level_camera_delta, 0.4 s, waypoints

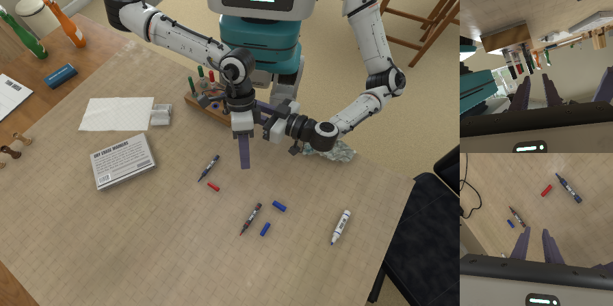R 1 608 269, 4 90 -43, -4 43 90, 29. L -12 583 439, -83 14 54, -56 -15 -82, 30. Camera 1598, -6 90 43, 100 7 0

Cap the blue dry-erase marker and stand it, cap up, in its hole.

R565537432515537441500 L576524403428507489500
